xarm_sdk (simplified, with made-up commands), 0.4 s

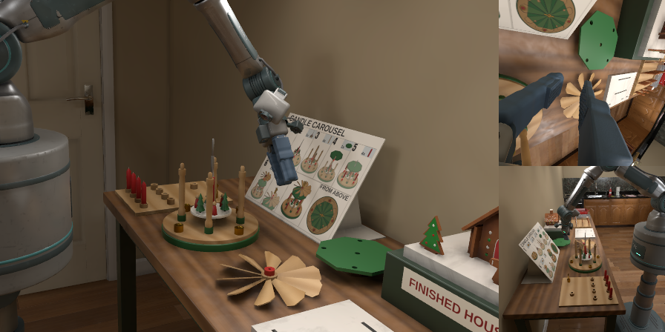R 592 -298 163, -11 -57 -81, -36 -74 57, 30. Base. Camera -234 -1080 481, 64 72 -25, 75 -66 5
arm.set_servo_cartesian([591.8, -298.5, 162.9, 144.9, -7.1, -20.9])
arm.set_gripper_position(287)
base.move(0.0, 0.0, 0.0)

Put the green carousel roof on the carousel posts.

arm.set_servo_cartesian([619.9, -354.8, 125.9, 132.2, -4.7, -7.6])
base.move(0.1, 0.0, 0.0)
